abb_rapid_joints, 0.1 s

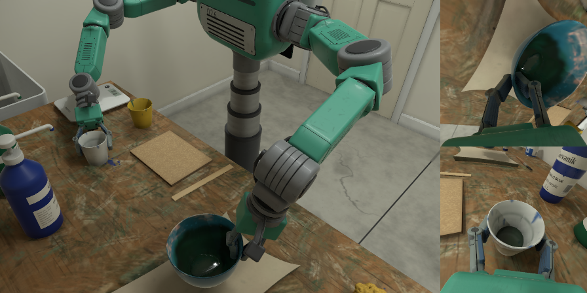R joints 88 7 62 63 15 -16 79, 660 113 45, 29 87 -40, 95 -32 0, 69. L joints 110 61 56 53 121 73 -144, 586 657 110, 22 -19 -96, 74 -60 29, 4. Torso joints 310. Base. Camera 858 952 678, -48 -62 -62, -79 61 0
T_ROB_R: MoveAbsJ [88.0,7.0,62.4,62.6,15.1,-16.3,79.0], vmax, fine, tool0;
T_ROB_R: g_MoveTo 69.2;
T_ROB_L: MoveAbsJ [110.3,61.3,56.0,53.1,121.5,73.2,-144.3], vmax, fine, tool0;
T_ROB_L: g_MoveTo 4.5;
Set_torso [309.6];
Set_base [0.0,0.0,0.0];

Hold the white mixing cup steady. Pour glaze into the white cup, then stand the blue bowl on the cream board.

T_ROB_R: MoveAbsJ [88.1,7.0,62.3,62.6,15.2,-16.4,79.1], vmax, fine, tool0;
T_ROB_R: g_MoveTo 90.4;
T_ROB_L: MoveAbsJ [108.9,61.8,56.2,53.6,121.9,71.5,-144.8], vmax, fine, tool0;
T_ROB_L: g_MoveTo 0.0;
Set_base [0.0,-0.2,0.0];
